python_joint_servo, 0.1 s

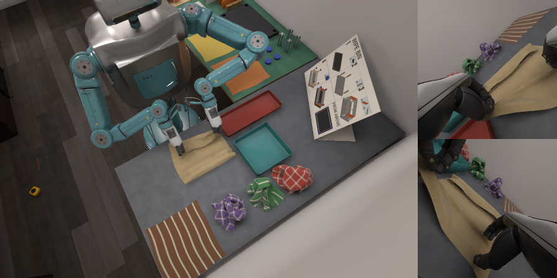R joints 44 22 -67 124 3 -104 73, 429 -65 786, 2 0 -100, 100 -10 2, 46, tips 15 16 124, 22 78 126, 4 77 125. L joints 92 38 -103 128 34 -83 98, 463 114 834, 1 0 -100, -100 1 -1, 0, tips 15 -45 121, 21 -53 124, 4 -55 123. Torso joints 235. Base. Camera 912 -132 1781, -40 19 -90, 51 86 -5
right.servo_j([0.770, 0.387, -1.165, 2.157, 0.049, -1.822, 1.280])
right.gripper.move(0.046)
right.move_thumb(0.015, 0.016, 0.124)
right.move_index(0.022, 0.078, 0.126)
right.move_middle(0.004, 0.077, 0.125)
left.servo_j([1.608, 0.664, -1.806, 2.230, 0.602, -1.441, 1.702])
left.gripper.move(0.000)
left.move_thumb(0.015, -0.045, 0.121)
left.move_index(0.021, -0.053, 0.124)
left.move_middle(0.004, -0.055, 0.123)
torso.move(0.235)
base.move(0.000, 0.000, 0.000)

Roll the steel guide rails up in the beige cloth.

right.servo_j([0.757, 0.391, -1.174, 2.141, 0.034, -1.796, 1.286])
right.gripper.move(0.047)
right.move_index(0.022, 0.078, 0.125)
right.move_middle(0.004, 0.078, 0.125)
left.move_thumb(0.017, -0.051, 0.119)
left.move_index(0.021, -0.048, 0.122)
left.move_middle(0.004, -0.054, 0.123)
